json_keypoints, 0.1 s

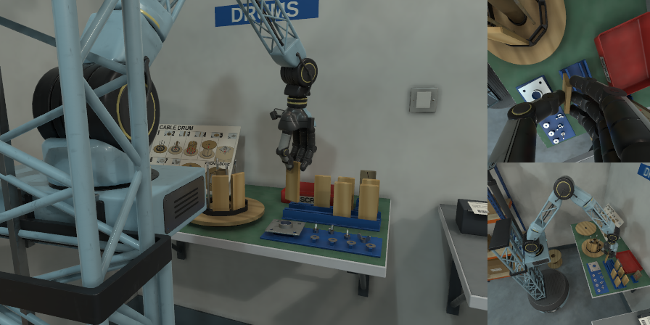R 704 -186 1009, 11 6 -99, 84 -53 6, 4, tips 0 -17 175, 30 10 178, 0 11 177, -30 9 178. Base. Camera -392 -371 1231, 93 30 -20, 30 -95 -1
{"arm": {"points": [691.0, -192.9, 1128.0, 693.8, -179.8, 1008.1, 714.1, -192.6, 1009.6], "thumb": [0.0, -16.6, 175.2], "index": [30.3, 9.6, 178.1], "middle": [0.0, 10.8, 177.3], "ring": [-30.3, 9.3, 177.6]}, "base": [0.0, 0.0, 0.000]}

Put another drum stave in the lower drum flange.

{"arm": {"points": [690.7, -145.9, 1131.8, 698.3, -136.7, 1012.0, 712.3, -151.0, 1013.5], "thumb": [0.0, 6.8, 163.7], "index": [30.3, -5.4, 172.2], "middle": [0.0, -2.1, 172.3], "ring": [-30.3, -3.6, 171.7]}, "base": [-0.1, 0.0, 0.000]}
